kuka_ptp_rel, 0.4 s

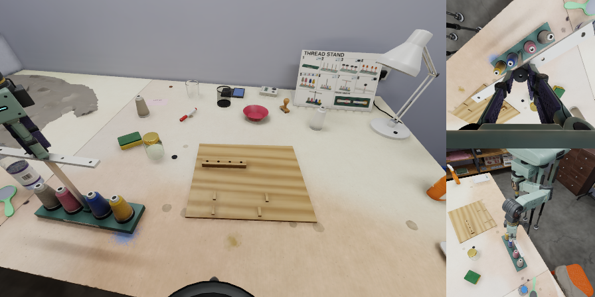R joints -83 111 76 77 72 108 -127, 638 363 1040, 0 0 -100, 79 61 0, 26. Torso joints 612. Base. Camera 238 -12 1348, 73 -11 -67, -15 -99 0

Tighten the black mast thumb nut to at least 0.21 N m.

PTP_REL {A1 0.17, A2 -1.10, A3 -1.26, A4 -0.01, A5 0.91, A6 0.87, A7 45.15}
GRIP(0.2)
